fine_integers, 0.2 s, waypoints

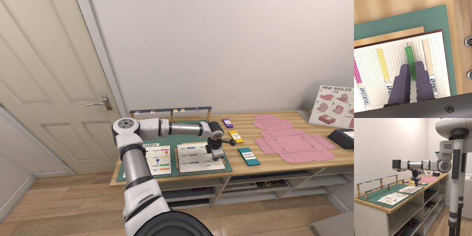R 619 -246 885, 1 -21 -98, -100 -5 0, 10. Base. Camera 256 -6 1476, 78 -5 -63, -7 -100 0
61899,-24617,88491,21588,-20565,2276,985,0,0,0

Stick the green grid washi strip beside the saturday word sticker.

61681,-24828,87963,21281,-20822,2249,771,-13,-18,0
